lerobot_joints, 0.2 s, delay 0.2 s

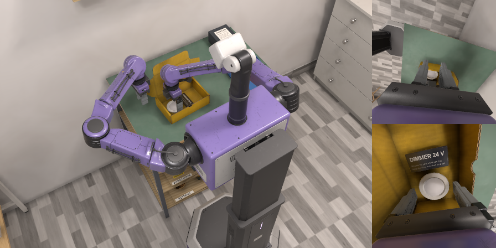R joints 77 11 90 74 -70 -102 3, 523 18 46, 0 0 -100, -100 -5 0, 91. L joints 106 46 80 103 -44 -109 3, 500 179 208, 1 0 -100, 100 4 1, 30. Torso joints 743. Base. Camera -555 497 1475, 53 -26 -81, -51 -86 -6
{"right_j1.pos": 76.9, "right_j2.pos": 10.5, "right_j3.pos": 90.2, "right_j4.pos": 74.3, "right_j5.pos": -70.3, "right_j6.pos": -101.5, "right_j7.pos": 3.2, "right_grip.pos": 96, "left_j1.pos": 105.7, "left_j2.pos": 46.4, "left_j3.pos": 80.5, "left_j4.pos": 102.6, "left_j5.pos": -44.5, "left_j6.pos": -108.9, "left_j7.pos": 2.6, "left_grip.pos": 32, "t1.pos": 743.3, "forward.pos": 0.0, "left.pos": 0.0, "turn_left.pos": 0.0}

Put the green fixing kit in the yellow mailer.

{"right_j1.pos": 83.1, "right_j2.pos": 17.4, "right_j3.pos": 92.3, "right_j4.pos": 82.3, "right_j5.pos": -61.6, "right_j6.pos": -108.5, "right_j7.pos": 7.0, "right_grip.pos": 96, "left_j1.pos": 105.7, "left_j2.pos": 46.4, "left_j3.pos": 80.4, "left_j4.pos": 102.6, "left_j5.pos": -44.6, "left_j6.pos": -108.9, "left_j7.pos": 2.7, "left_grip.pos": 32, "t1.pos": 743.8, "forward.pos": 0.0, "left.pos": 0.0, "turn_left.pos": 0.0}
